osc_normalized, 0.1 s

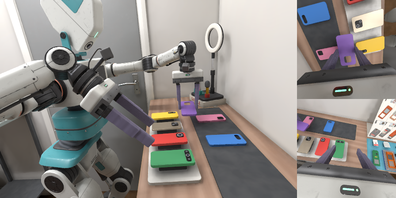R 438 -323 167, 69 10 -72, 14 -99 0, 87. L 556 37 90, 0 0 -100, -100 -4 0, 64. Camera 521 -683 368, -19 93 -30, 98 17 -10

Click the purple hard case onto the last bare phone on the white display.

[0.000, 0.000, 0.000, 0.000, 0.000, 0.000, -0.36, -0.063, -0.064, -0.001, -0.011, 0.018, -0.234, 0.16]
